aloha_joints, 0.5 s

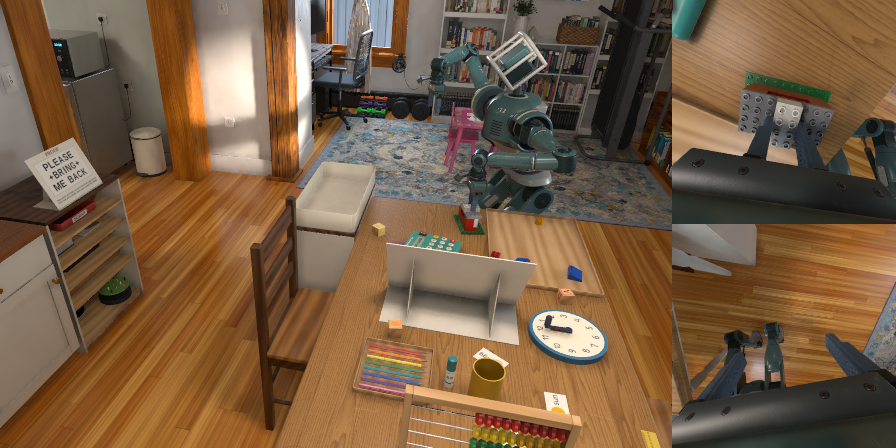R joints -7 129 30 123 -47 84 -136, 319 -267 1054, 0 0 -100, 0 -100 0, 110. L joints 91 88 -99 121 -95 83 26, 341 391 833, 1 1 -100, -13 -99 -1, 30. Torso joints 305. Base. Camera 1164 2108 1768, -13 -86 -49, -99 14 1
[1.584, 1.534, -1.726, 2.113, -1.650, 1.449, 0.453, 0.28, -0.131, 2.256, 0.530, 2.140, -0.821, 1.464, -2.379, 1.00, 0.305, 0.000, 0.000, 0.000]

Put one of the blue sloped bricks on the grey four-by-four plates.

[1.585, 1.538, -1.718, 2.113, -1.635, 1.458, 0.448, 0.41, -0.130, 2.257, 0.531, 2.138, -0.819, 1.466, -2.379, 1.00, 0.305, 0.000, 0.000, 0.000]
